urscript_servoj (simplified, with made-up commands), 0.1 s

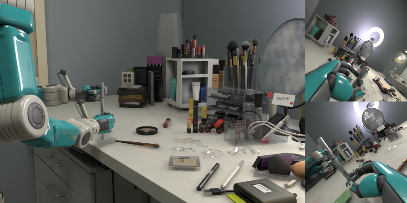R joints -6 19 -23 93 32 16 72, 346 -73 811, 57 82 0, 82 -57 0, 5, tips 10 22 82, 16 37 82, 4 37 83, -6 28 38, -14 27 34. L joints 16 12 -35 92 106 -19 0, 351 -71 884, -1 -100 3, -100 1 -5, 1, tips 12 -21 72, 12 -36 73, 4 -29 48, -6 -27 43, -14 -26 39. Torso joints 332. Camera -259 -785 1008, 75 64 -16, 65 -76 0
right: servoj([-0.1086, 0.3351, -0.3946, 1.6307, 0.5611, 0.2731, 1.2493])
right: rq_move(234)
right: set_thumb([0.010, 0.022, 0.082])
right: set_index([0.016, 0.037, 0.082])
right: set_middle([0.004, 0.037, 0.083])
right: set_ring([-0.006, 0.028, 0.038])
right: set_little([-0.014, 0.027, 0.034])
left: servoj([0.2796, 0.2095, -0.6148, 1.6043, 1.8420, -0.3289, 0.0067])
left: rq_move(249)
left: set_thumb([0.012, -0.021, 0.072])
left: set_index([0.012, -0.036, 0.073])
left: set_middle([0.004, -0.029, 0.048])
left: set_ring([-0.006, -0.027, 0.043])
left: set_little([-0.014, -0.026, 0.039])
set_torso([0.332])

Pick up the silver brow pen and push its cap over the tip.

right: servoj([-0.1081, 0.3353, -0.3951, 1.6290, 0.5608, 0.2739, 1.2493])
right: rq_move(255)
right: set_thumb([0.010, 0.030, 0.079])
right: set_index([0.014, 0.033, 0.081])
right: set_middle([0.004, 0.034, 0.081])
right: set_ring([-0.007, 0.028, 0.038])
left: rq_move(254)
left: set_thumb([0.012, -0.029, 0.068])
left: set_index([0.013, -0.030, 0.070])
left: set_middle([0.004, -0.029, 0.046])
left: set_ring([-0.006, -0.027, 0.041])
left: set_little([-0.013, -0.026, 0.037])
